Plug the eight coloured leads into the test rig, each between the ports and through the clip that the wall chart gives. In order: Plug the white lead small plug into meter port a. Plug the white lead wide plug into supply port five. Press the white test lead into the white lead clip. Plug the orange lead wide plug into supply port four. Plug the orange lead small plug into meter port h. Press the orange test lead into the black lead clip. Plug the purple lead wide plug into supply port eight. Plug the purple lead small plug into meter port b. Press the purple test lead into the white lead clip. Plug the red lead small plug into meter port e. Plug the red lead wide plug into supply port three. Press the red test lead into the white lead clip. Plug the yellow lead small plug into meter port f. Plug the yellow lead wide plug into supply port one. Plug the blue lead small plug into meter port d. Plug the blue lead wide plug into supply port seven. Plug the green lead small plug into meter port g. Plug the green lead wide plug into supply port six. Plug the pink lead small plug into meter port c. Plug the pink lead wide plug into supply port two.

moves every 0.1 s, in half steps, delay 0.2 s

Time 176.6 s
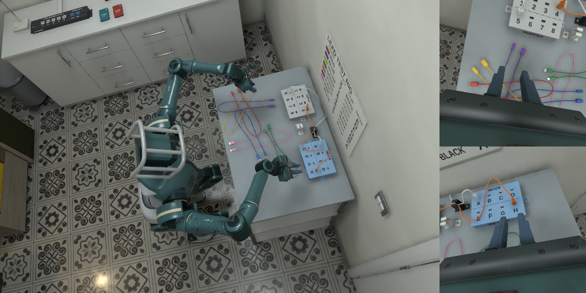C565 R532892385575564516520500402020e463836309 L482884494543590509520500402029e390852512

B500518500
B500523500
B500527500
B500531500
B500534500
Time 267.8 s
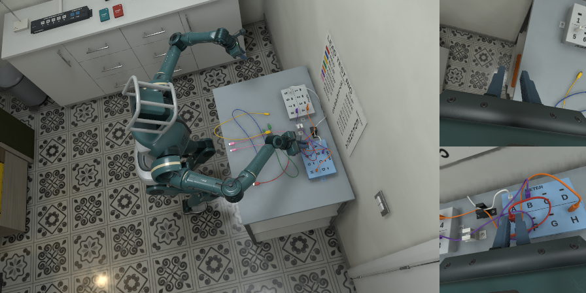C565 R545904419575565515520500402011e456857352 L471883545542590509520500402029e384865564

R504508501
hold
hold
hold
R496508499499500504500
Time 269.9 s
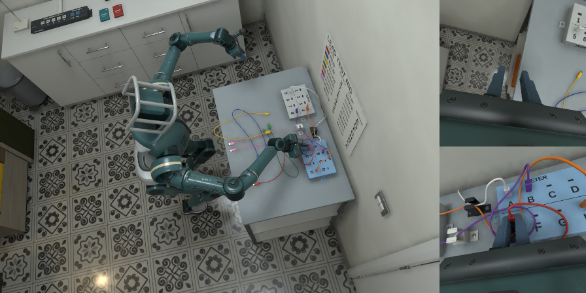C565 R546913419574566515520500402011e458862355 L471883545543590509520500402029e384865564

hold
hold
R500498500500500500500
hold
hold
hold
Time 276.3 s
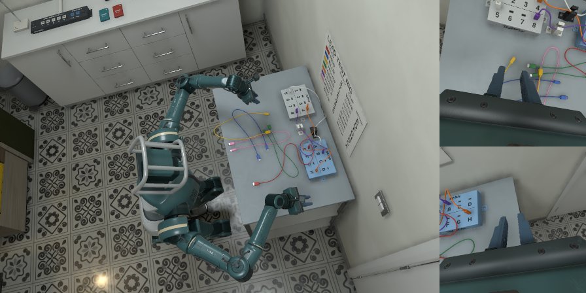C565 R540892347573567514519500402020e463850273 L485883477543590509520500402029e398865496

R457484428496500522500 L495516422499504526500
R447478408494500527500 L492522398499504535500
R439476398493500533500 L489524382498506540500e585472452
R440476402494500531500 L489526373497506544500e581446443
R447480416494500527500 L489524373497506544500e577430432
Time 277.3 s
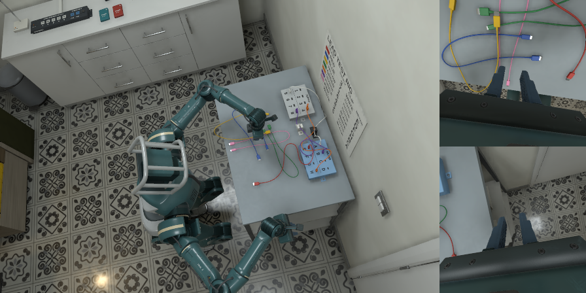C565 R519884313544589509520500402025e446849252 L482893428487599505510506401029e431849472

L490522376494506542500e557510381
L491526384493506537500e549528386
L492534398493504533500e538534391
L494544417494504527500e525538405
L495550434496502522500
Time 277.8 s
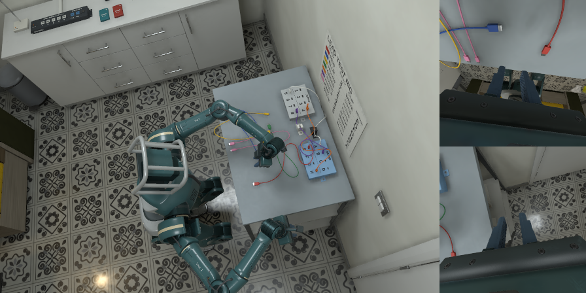C565 R519884312542590509520500402025e446849252 L479899396452588502503503400029e447848442

L495552452497502514500
L496548469498500510500
L500538482499500506500
L500526488
L499512494
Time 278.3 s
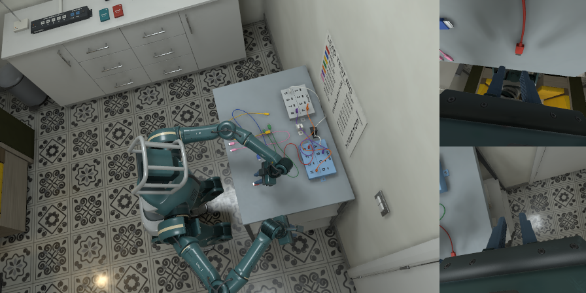C565 R519884312542590509520500402025e446849252 L478911380437578500501501400029e452859423

L500504498
hold
L500500500
L500502500
L502510502500494502500
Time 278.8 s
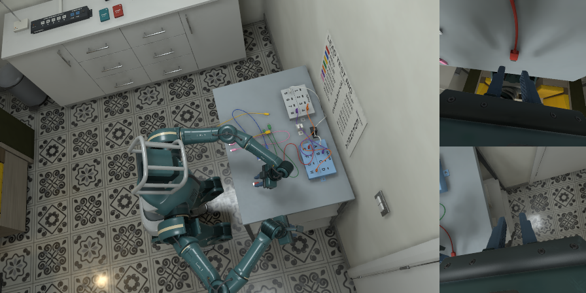C565 R519884312542590509520500402025e446849252 L478914379436577500501500400029e452862421

L502522502500488502500
L501534504500486502500
L501540504500486500500
L502532502
L502520500
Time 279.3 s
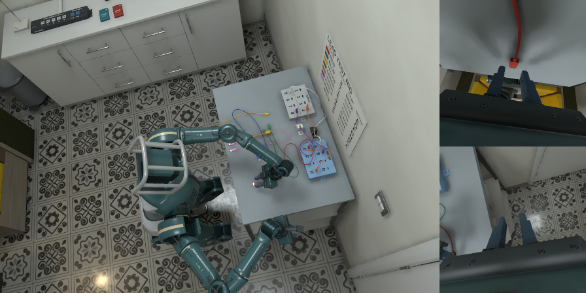C565 R519884312542590509520500402025e446849252 L478920379435576495508500400029e452864422

hold
hold
hold
L500504500498500500471
hold
hold
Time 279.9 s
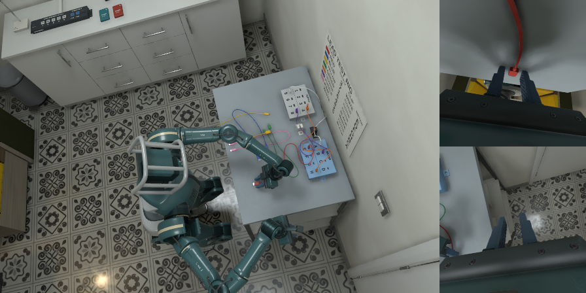C565 R519884312542590509520500402025e446849252 L479923379436576493511500401029e452867423

hold
L499504496500500500500
hold
hold
hold
L498498498498500498500
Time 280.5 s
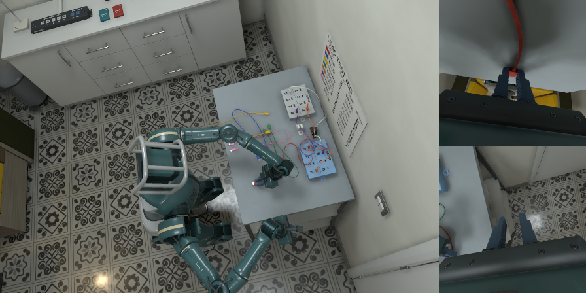C565 R519884312542590509520500402025e446849252 L479923380436576493511500401015e452867423

L498488498499500496500
L498466498498502489500
L498444500498502481500
L496422499496502471500
L494406501495502462500
L491392502495504454500
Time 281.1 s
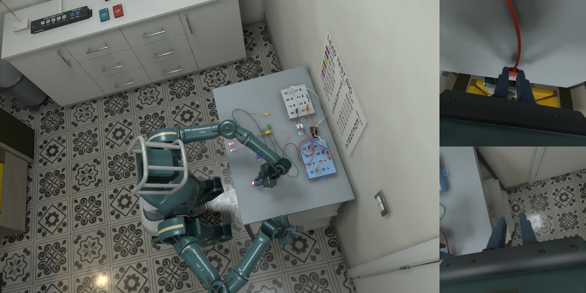C565 R519884312542590509520500402025e446849252 L478917379442581493510498401015e452861428

L491384504496506450500
L493380507496506448500e447402553
L496378511496506448500e440408545
L503378515496506448500e439420541
L509376518498506449500
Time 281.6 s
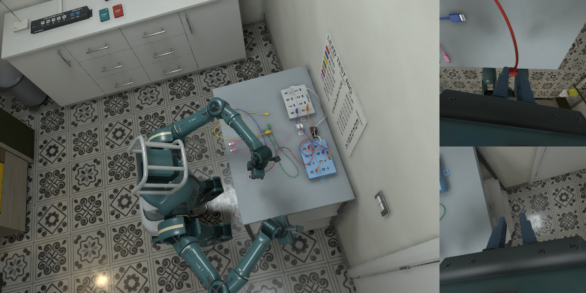C565 R519884312542590509520500402025e446849252 L476889380479597491504491400015e442836444

L512376523498506449500
L515376526498506447500
L518376530500504447500
L520376531502504447500
L523382529502504447500
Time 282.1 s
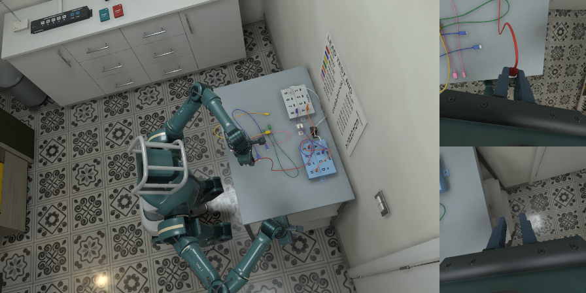C565 R519884312542590509520500402025e446849252 L479857385525596488493490401015e426819454

L522390525502504447500e449474520
L517404518501504453500e456478518
L512422511502504460500
L507448504502502472500
L504468501502500480500
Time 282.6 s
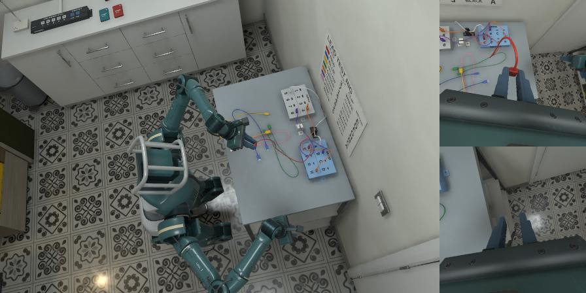C565 R519884312542590509520500402025e446849252 L484827392565575488486496401015e413811459

L502486498500500490500
hold
hold
hold
hold
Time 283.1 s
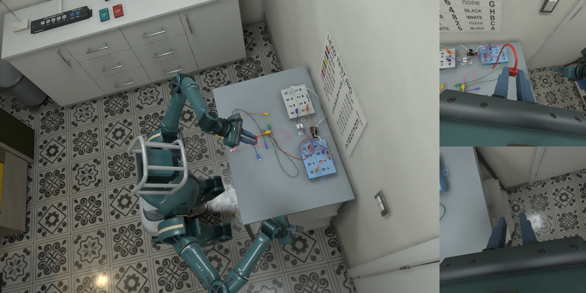C565 R519884312542590509520500402025e446849252 L485819392576564488485500401015e410810461

hold
B500503500
B500508500
B500514500
B500520500
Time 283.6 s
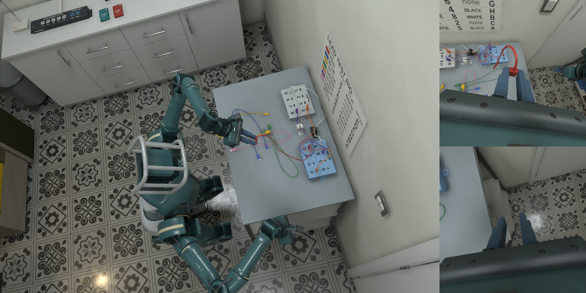C565 R519884312542590509520500402025e446849252 L485819392575565488485500401015e410810461

B500524500
B500528500
B500531500
B500534500
B501536500
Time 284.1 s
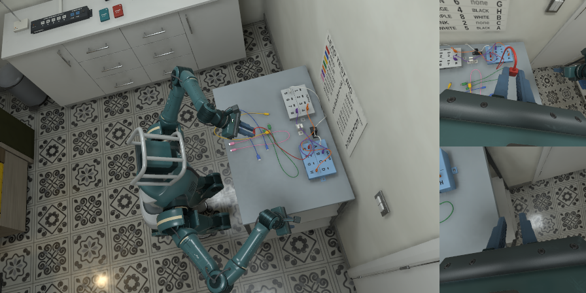C565 R517884322542590509520500402025e444849262 L483819403575565488485499401015e408810471

B501538500
B500539500
B500539500
B500537500
B500536500
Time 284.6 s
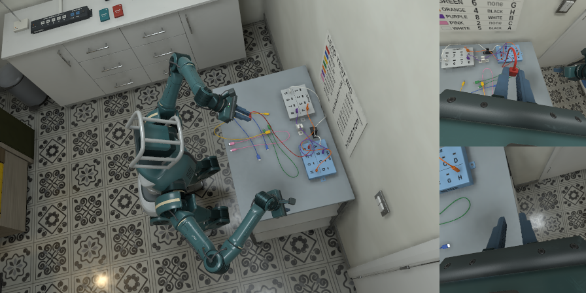C565 R513884341542590509520500402025e440849281 L479820421575565488485499401015e404810490

L500500500 B500534500
B500531500
B500528500
B500524500
B500520500
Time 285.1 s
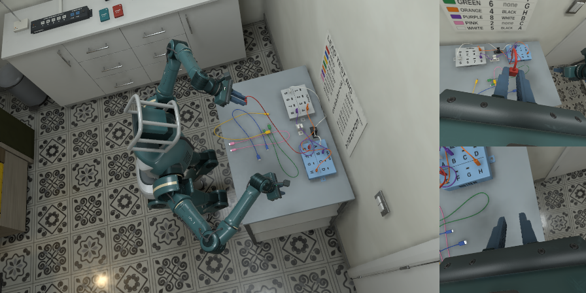C565 R509884359542590509520500402025e437849299 L475819440575565488485499401015e401810508

B500514500
B500509500
hold
hold
hold
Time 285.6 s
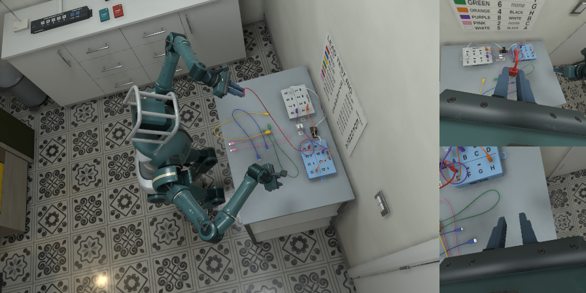C565 R508884368542590509520500402025e435849308 L474819449575565488485499401015e399810517

hold
hold
L499502514
L498506528
L495510554
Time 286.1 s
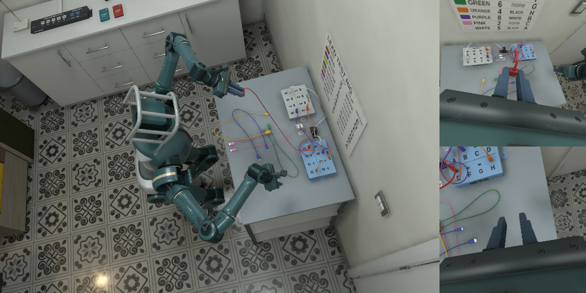C565 R508884368542590509520500402025e435849308 L474819449575565488485499401015e399810517

L493514574
L495518595
L499524606
L504532611e460552565
L513540609
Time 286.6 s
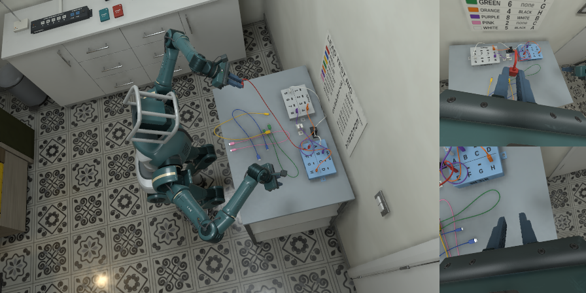C565 R507884368542590509520500402025e435849308 L472822464575564488485499401015e394817529

L520546604
L529554602
L533558600500498498500
L534558597
L532558592
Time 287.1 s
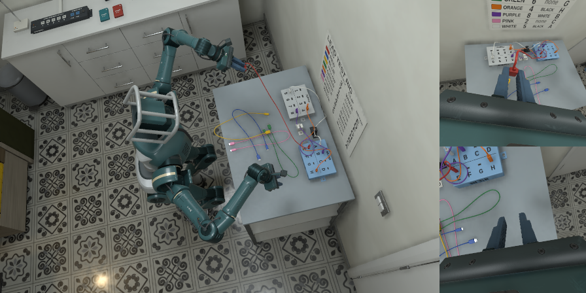C565 R508884368542590509520500402025e435849308 L476833491575565487484499401015e386832544

L534558586e480538520
L532560582
L531558578
L532560576
L534560574
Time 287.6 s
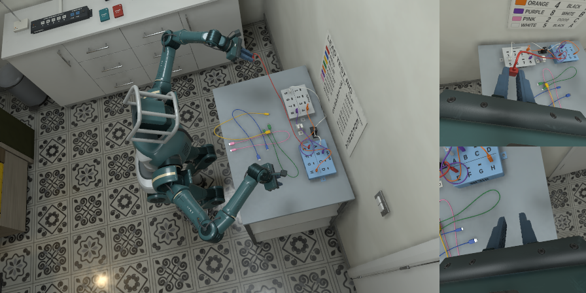C565 R508884368542590509520500402025e435849308 L485849515576564488485499401015e381844550

L533558572
L531558569
L529558561
L527556550
L523548539
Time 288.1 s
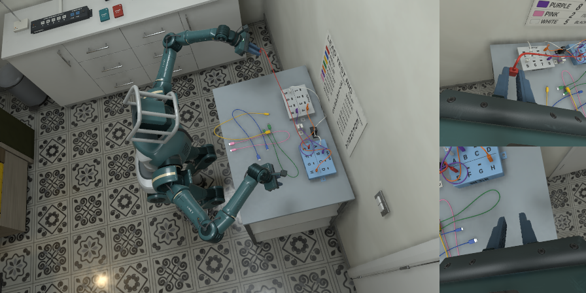C565 R507884368542590509520500402025e435849308 L493865534575565488485499401015e381851552

L517540528
L513530519
L508520512
L503508507
L500502502
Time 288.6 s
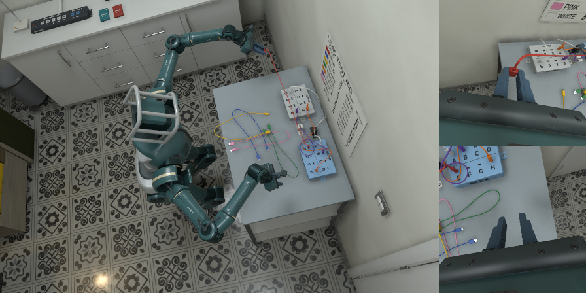C565 R508884368542590509520500402025e435849308 L498877543576564488485499401015e383855552

hold
hold
hold
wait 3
R504500509500494500493
R508498522498486500500
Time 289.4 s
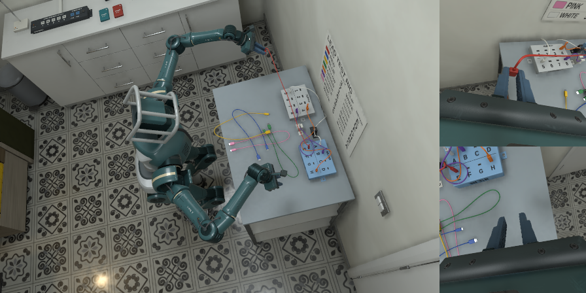C565 R508884368542590509520500402025e435849308 L498878544576564488485499401015e383856552

R513498539498476502500
R518498555496466501500
R525496568496454499500
R529494579496448497500
R531494582497446495500
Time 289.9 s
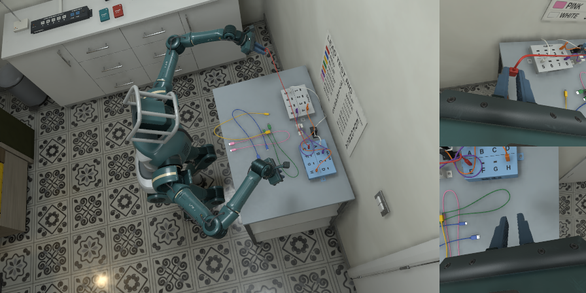C565 R511884378539591515539498408018e439848312 L498878544576564488485499401015e383856552

R530494584497446493500
R530494584498446489500
R530494584498446489500
R530492584500446488500
R530494584501446486500
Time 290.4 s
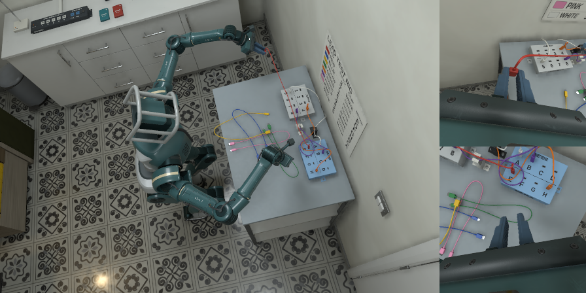C565 R518882399533589530577492437018e450847326 L498878544576564488485499401015e383856552

R531494582501446484500e528502565
R531492582502448482500e527504569
R531492582502448480500
R531496582504450480500
R527502577504456480500
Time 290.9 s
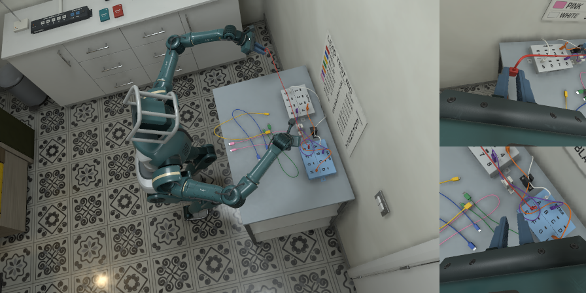C565 R526880421526586544596481480018e458849343 L498878544576564488485499401015e383856552

R525510568504462482500
R520524553503474486500
R514538540502484490500
R511544527501492494500
R507544518
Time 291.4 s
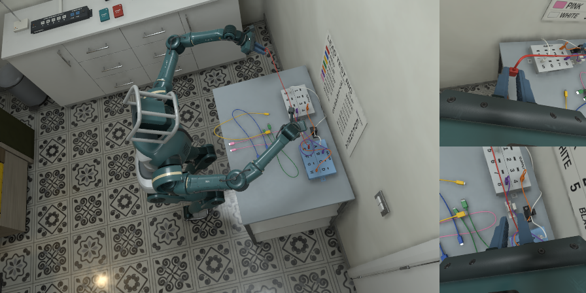C565 R532884438521581555594468511018e462854362 L498878544576564488485499401015e383856552

R504534511
R503522507
R502510502
hold
hold
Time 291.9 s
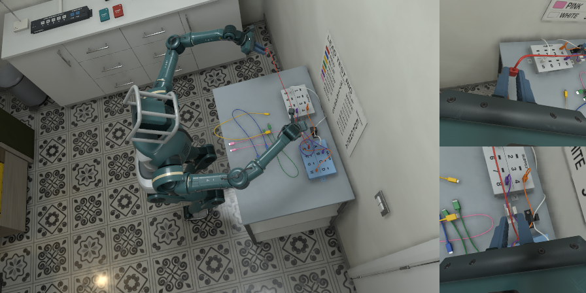C565 R534892442521581555593466514018e463859366 L498878544576564488485499401015e383856552

hold
R499506504
R499512506
R500520512
R501522515
R502520513
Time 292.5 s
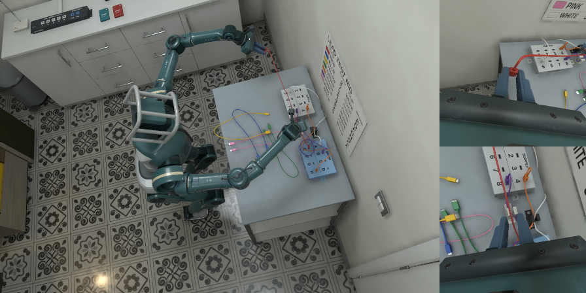C565 R534894443521581555593466514018e463860366 L498878544576564488485499401015e383856552

R502514509
hold
R502502502
hold
R500500500502500502482
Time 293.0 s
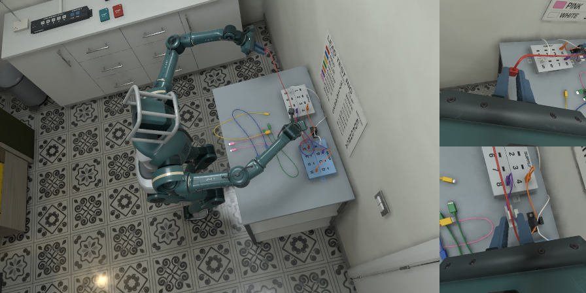C565 R534898445521581555593466514018e463862368 L498878544576564488485499401015e383856552

hold
R500500500500500500500
hold
hold
hold
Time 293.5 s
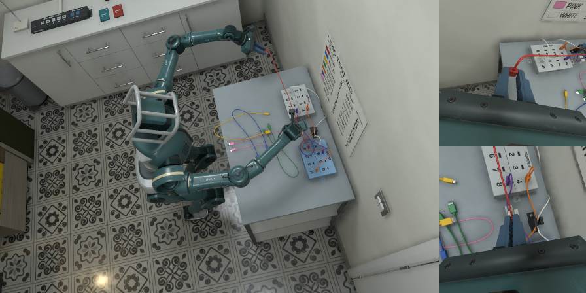C565 R534898445520580556593467513002e463862369 L498878544576564488485499401015e383856552

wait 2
R502502498496504499500 L500506498
R509504496493508496500 L501514494
R514514493487512493500 L502524490
R518526489485514491500 L503534486e500500500
R520536490484516489500 L504546480
R521542488484516489500 L505550476
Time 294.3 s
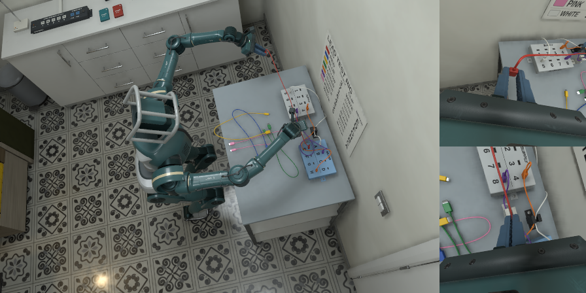C565 R536899444525583550593465510002e463861369 L499880543576564488485499401015e383856552

R516540491487514491500 L505556476
R511536494493508495500 L505554476
R507526497496504497500 L504548478
R503516496 L504540482
L502528488
